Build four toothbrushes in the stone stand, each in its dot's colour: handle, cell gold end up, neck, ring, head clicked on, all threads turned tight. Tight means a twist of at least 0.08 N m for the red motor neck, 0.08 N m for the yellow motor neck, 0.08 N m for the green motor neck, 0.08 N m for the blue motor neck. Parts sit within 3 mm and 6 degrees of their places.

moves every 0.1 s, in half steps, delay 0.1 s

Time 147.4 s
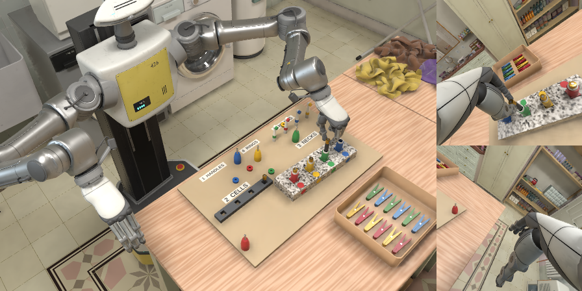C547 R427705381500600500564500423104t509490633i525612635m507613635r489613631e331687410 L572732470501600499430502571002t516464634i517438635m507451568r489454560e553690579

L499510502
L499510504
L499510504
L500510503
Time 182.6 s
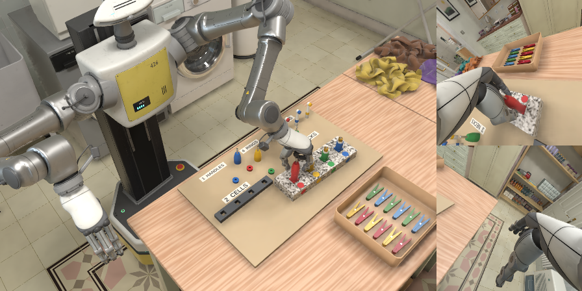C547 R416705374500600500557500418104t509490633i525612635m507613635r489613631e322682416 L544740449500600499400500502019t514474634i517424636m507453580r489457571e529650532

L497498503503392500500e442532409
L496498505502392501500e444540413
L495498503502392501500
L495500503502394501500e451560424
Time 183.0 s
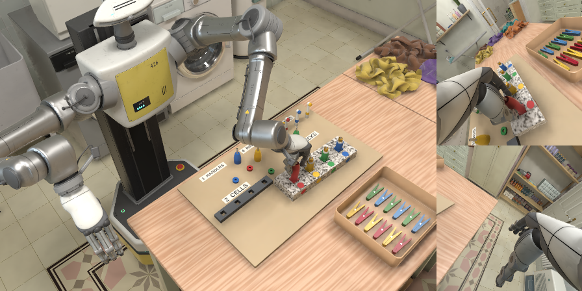C547 R416705374500600500557500418104t509490633i525612635m507613635r489613631e322683416 L544740449500600499427500432019t514474634i517424636m507453580r489457571e518655515

L496500502502402501500
L496500502502410501500e456566441
L496500505500424503500e444556439
L496498502499458502500
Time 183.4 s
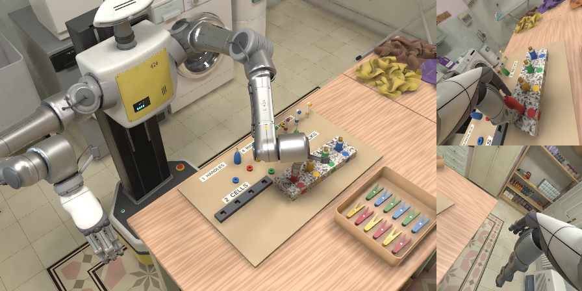C547 R416705375500600500557500418104t509490633i525612635m507613635r489613631e322683416 L544740449500600500489500401019t514474634i517424636m507453580r489457571e511666503

hold
L499498504500500500500
L501498506500500500500
hold
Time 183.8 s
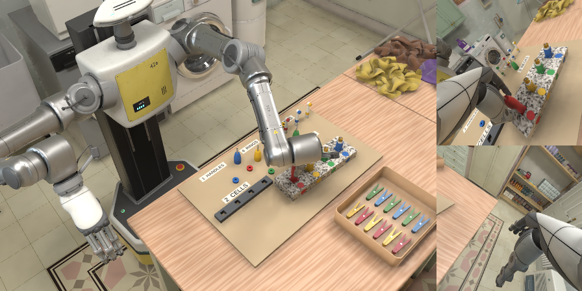C547 R416705375500600500557500418104t509490633i525612635m507613635r489613631e322682417 L543740449500600500508500400019t514474634i517424636m507453580r489457571e506669499

hold
L497498503500502500500t500498500i499504499
L497498503500504500500t501496500i500507499
L499500504500504500500i500506500
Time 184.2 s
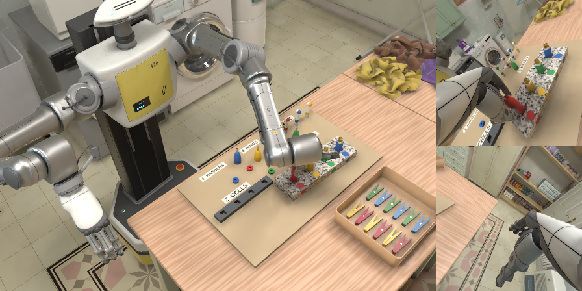C547 R416705375500600500557500418104t509490633i525612635m507613635r489613631e322682416 L543740449500600500507500400017t515473634i516426635m507453580r489457571e505669498

L501500506498506499500t500496500i500504500
L501498506498510499500t500499500i500504500
L499496504500520500500i500502500e490492497
L499498502500554500500t500495499i501506499m500500499r500500499
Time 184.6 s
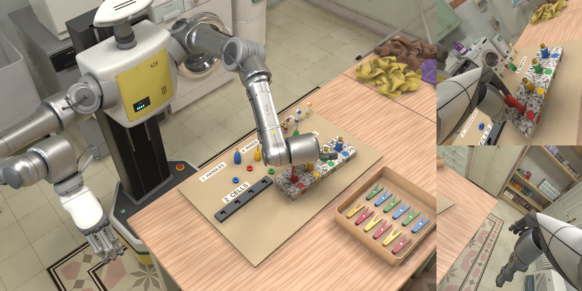C547 R416705375500600500557500418104t509490633i525612635m507613635r489613631e322682416 L544740449500600500501500400013t515471634i516431636m507453580r489457571e506668499

L499498502500590500500t500494498i501506498m500500496r500500497
L501498506500610500500t500494499i501507498
L501496506500616500500t500493499i501508498m500500497r500500497e520422558
L500496503500616500500t500491498i501509497m500500497r500500497
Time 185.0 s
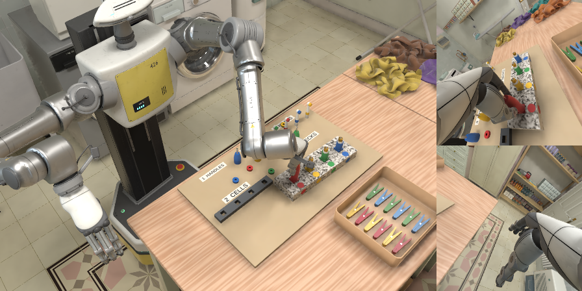C547 R416705375500600500557500418104t509490633i525612635m507613635r489613631e322682417 L544740449500600501442501419011t515470634i516432635m507453576r489457568e504654504

L500498503497616500500t501490497i502510497m500500497r500500497e557452582
L500498503497616500500t501488497i502511497m500500497r500499497e579476596
L499498502497616500500t501487496i502512496m500500497r500499497e587494602
L499498502499616502500t501487497m500500497r500499497
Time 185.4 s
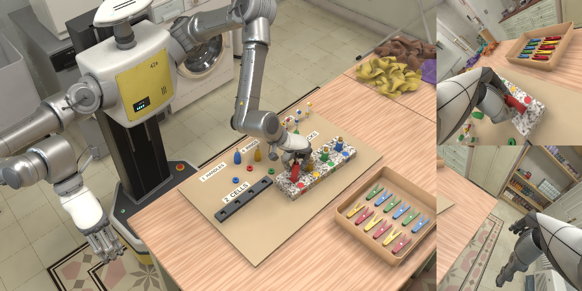C547 R416705375500600500557500418104t509490633i525612635m507613635r489613631e322683416 L544740449500600501401501489011t515470634i517432635m507453573r489456564e515643521

L497498503497616503500t501486497i502514496m500500497e589524606
L499498504497616503500t501487497m500500497r500499498
L502498504496614502500t501487497m500499498
L502498504497608500500t501487497r500498499
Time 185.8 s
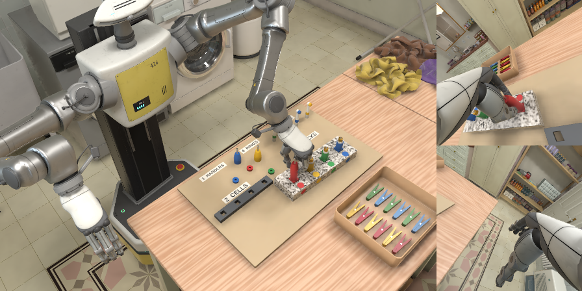C547 R416705375500600500557500418104t509490633i525612635m507613635r489613631e322682417 L543740449500600501425499566010t515469634i517432635m507453569r489455561e532646542

L499500504499604502500t501487497m500499499e514502537
L502500504499588504500t501487496
L504496501497568503500t501487496e495496496
L503498500497556500500t501487496e528544513
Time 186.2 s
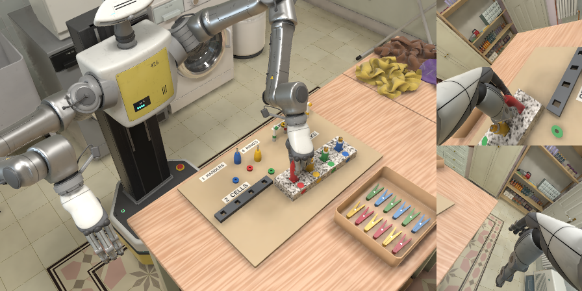C547 R416705375500600500557500418104t509490633i525612635m507613635r489613631e322682417 L543740449500600501483499599011t515469634i517432635m507452568r489453560e535646551

L500500503497554500500t501487497
L503500505500562500500t501487497
L502498504500574500500t501487497
L499498504502584501500t501487496
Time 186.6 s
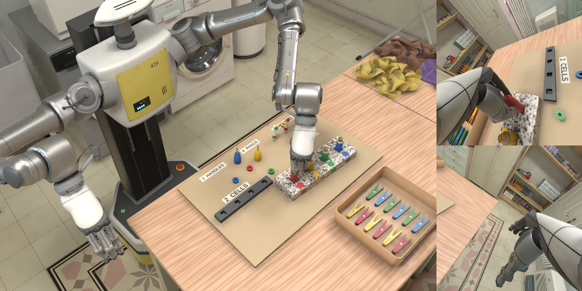C547 R416705375500600500557500418104t509490633i525612635m507613635r489613631e322683416 L544740449501600500525500597011t515469634i517432635m507452568r489453560e543658555

L499498504502596501500t501487496e514598447
L497498503502608501500t501487496
L497498503500616500500t501487497e474568386
L499500504500616500500t501487497
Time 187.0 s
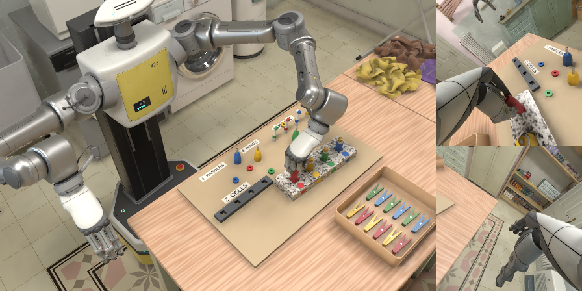C547 R416705375500600500557500418104t509490633i525612635m507613635r489613631e322683417 L543740449500600499582500557011t515469634i517432635m507452568r489453560e547678548

L499500504503616500500t501487497e430534355
L499500504504614498500t501486497e409520349
L497498503504580498500t501486496
L496498505t501486496
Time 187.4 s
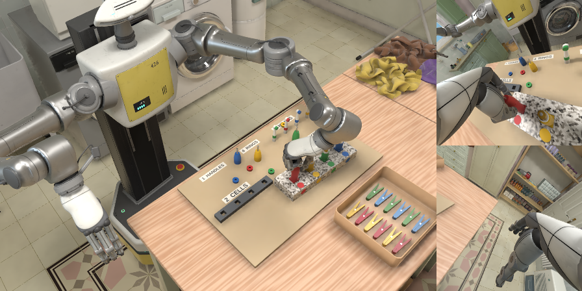C547 R416705374500600500557500418104t509490633i525612635m507613635r489613631e322682417 L543740449499600498598501481011t515469634i517432635m507452568r489453561e536685522

L499498507503508497500t501486496
Lt501487496
Lt501487496
Lt501487497
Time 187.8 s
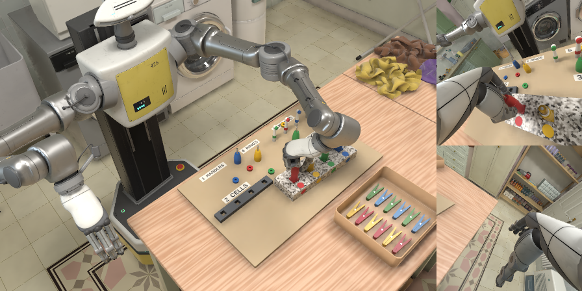C547 R416705375500600500557500418104t509490633i525612635m507613635r489613631e322682417 L543740449499600499596501473011t515469634i517432635m507452568r489453561e532686517

Lt501487497
Lt501487497
Lt501486496
Lt501486496
Lt501486496
Lt501487497e496518492
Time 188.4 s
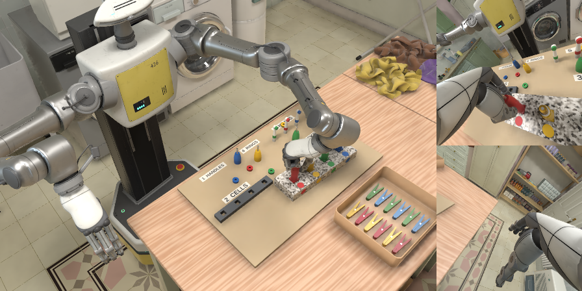C547 R416705375500600500557500418104t509490633i525612635m507613635r489613631e322682417 L543740449500600500596500473011t515469634i517432635m507452568r489453561e531686517

Lt501491498i501510497
L499498504500498500500t500497499i500503499
L499498504500494500500t500500499i500499500
L499498504500492500500t500501500
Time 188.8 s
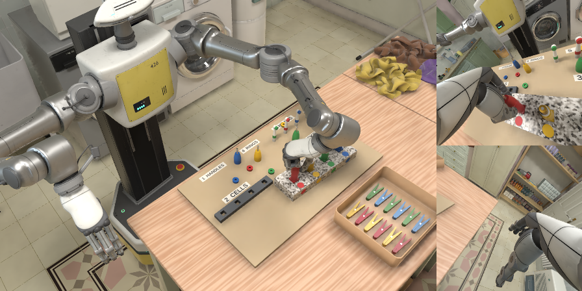C547 R416705375500600500557500418104t509490633i525612635m507613635r489613631e322683417 L543740449500600500597500474012t515470634i516432635m507452568r489453561e532688517

L499498504500482500500i500499500
L499498504498448499500t500501500
L499498504498414499500t499503500i500497500
L502498507499396502500t499504500i500495500m500501504r500502503
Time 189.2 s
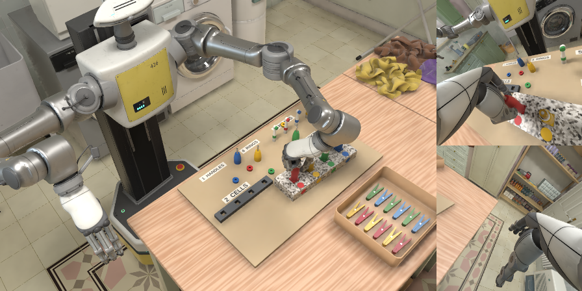C547 R416705374500600500557500418104t509490633i525612635m507613635r489613631e322683417 L543740448501600500600500492014t515471634i516430636m507452568r489453561e536688523

L501498506499392502500m500501508r500503507
L500498503497392500500t500501500m499502508r500503507e540472612
L499496502497394500500m499500507r500501506
L497496503496398502500t500499500m500500502r500500504e511438578
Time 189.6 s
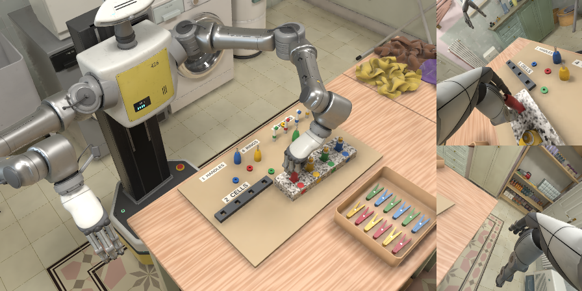C547 R416705375500600500557500418104t509490633i525612635m507613635r489613631e322682417 L544740449501600502578498562020t514475634i516425636m507453575r489456567e548684546

L497498503494402501500m500500502
L499498504496410499500m500500502
L499498504497416500500r500500501
L497498503497418500500m500499502e497482507
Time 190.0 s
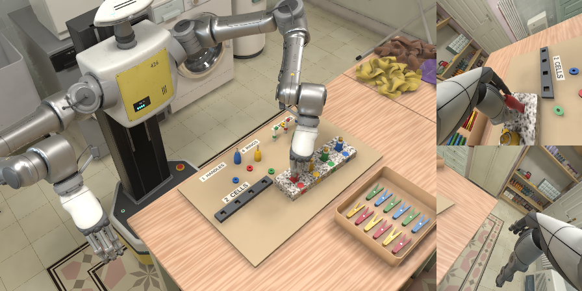C547 R416705375500600500557500418104t509490633i525612635m507613635r489613631e322682417 L544740449500600501520499598019t515474634i517424636m507454578r489456571e548670559

L497500503497408500500
L499500502498398499500
L500498500498394499500
L500498500500392497500
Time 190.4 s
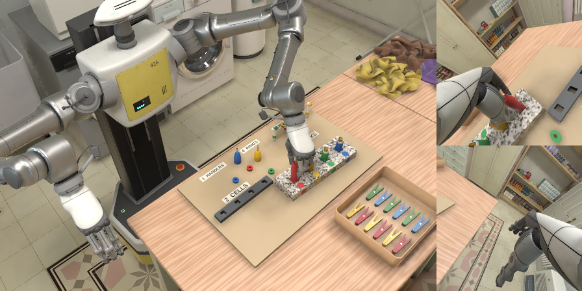C547 R416705375500600500557500418104t509490633i525612635m507613635r489613631e322682416 L544740449499600501456499590019t515474634i517424636m507453580r489457571e547668558

L499498502500392497500
L499498502500392497500e463492406
L500498503501392498500
L499498504503392497500e445488396
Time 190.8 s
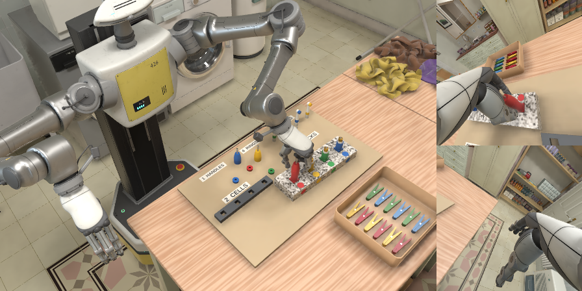C547 R416705375500600500557500418104t509490633i525612635m507613635r489613631e322682417 L544740449499600499406499534019t515474634i517424636m507453580r489457571e543668544

L499496504504392498500
L499496504504392498500e442504406
L497500503503392500500e429494406
L497500503503392500500e409476403
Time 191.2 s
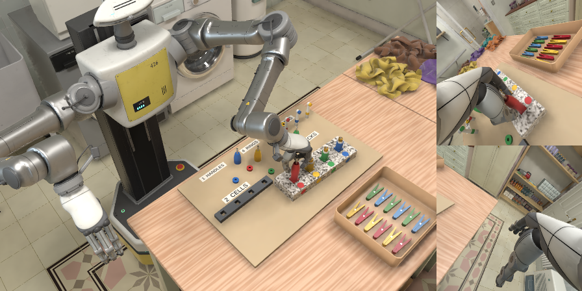C547 R416705375500600500557500418104t509490633i525612635m507613635r489613631e322682416 L544740449499600499409499459019t515474634i517424636m507453580r489457571e533667525

L497496503501392498500e398478404
L497494503501394498500e401502409
L499492502501404498500e427534425
L499496502502412501500e439556432
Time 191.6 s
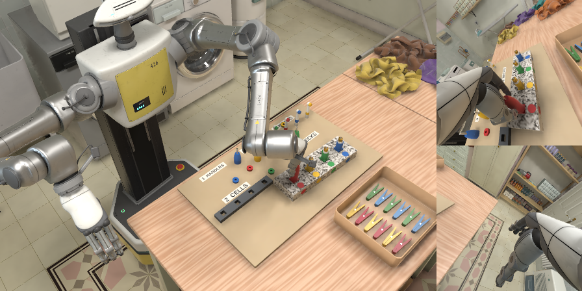C547 R416705375500600500557500418104t509490633i525612635m507613635r489613631e322683416 L544741450500600500463500407019t514474634i517424636m507453580r489457571e515663508

L499498504502434501500e446554443
L497496500500468500500
hold
hold
